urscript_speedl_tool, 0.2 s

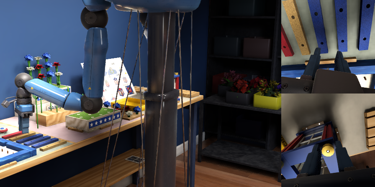R 140 388 2589, 0 100 -1, 70 1 72, 33. L -529 519 1660, -6 100 1, 59 4 -81, 33. Base. Camera 1425, 0 21 98, 100 0 0

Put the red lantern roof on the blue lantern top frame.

speedl(in_tool([0.001, -0.007, -0.009, 0.00, 0.00, 0.00]), a=5) # right
rq_move(150) # right
speedl(in_tool([0.000, 0.000, 0.000, 0.00, 0.00, 0.00]), a=5) # left
rq_move(165) # left
set_base([0.000, 0.000, 0.00])
